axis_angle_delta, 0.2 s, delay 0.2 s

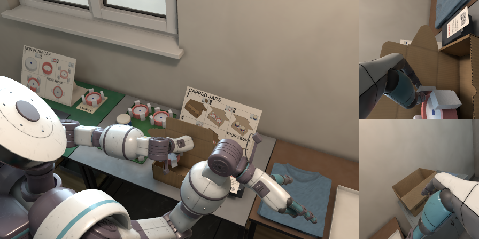R 514 -535 531, 65 -50 -58, -61 -79 0, 83, tips 21 -14 152, 22 125 154, 8 54 93. L 686 58 207, 40 50 -77, -85 51 -11, 2, tips 22 -42 153, 24 -74 155, 9 -55 83. Base. Camera -129 -640 1376, 56 48 -68, 63 -77 -2

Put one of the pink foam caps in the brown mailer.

right position: 0.0 0.0 0.0; rotation: -0.01 -0.43 0.90 0.1; gripper: 8.4; thumb: 0.0 0.0 0.0; index: 0.0 0.4 -0.2; middle: 0.0 0.0 0.0
left position: 0.6 -1.0 -0.9; rotation: -0.34 0.07 0.94 0.2; gripper: 0.0; thumb: 0.0 -0.4 -0.1; index: 0.1 0.3 -0.1; middle: 0.0 0.0 0.0
base: 0.0 0.0 0.0
